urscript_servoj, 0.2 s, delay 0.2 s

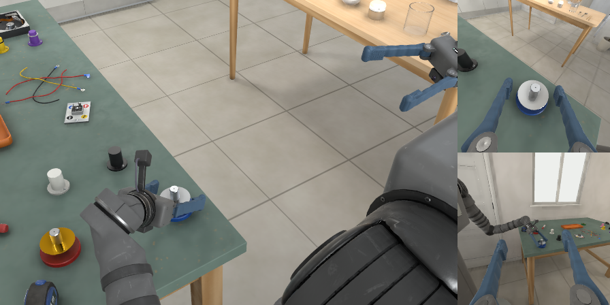R joints -7 25 37 132 -96 104 -87, 353 -243 294, 34 94 -7, 93 -32 18, 124. L joints 13 22 -13 103 -141 82 -67, 557 107 34, 40 -72 -57, -87 -48 0, 95. Camera -47 457 757, 58 -48 -66, -62 -78 1
servoj([-0.1263, 0.4420, 0.6440, 2.2984, -1.6795, 1.8107, -1.5136]) # right
rq_move(0) # right
servoj([0.2293, 0.3758, -0.2212, 1.7993, -2.4605, 1.4263, -1.1723]) # left
rq_move(59) # left

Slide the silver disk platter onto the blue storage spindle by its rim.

servoj([0.2395, 0.4085, -0.1958, 1.8669, -2.4623, 1.4883, -1.1388]) # left
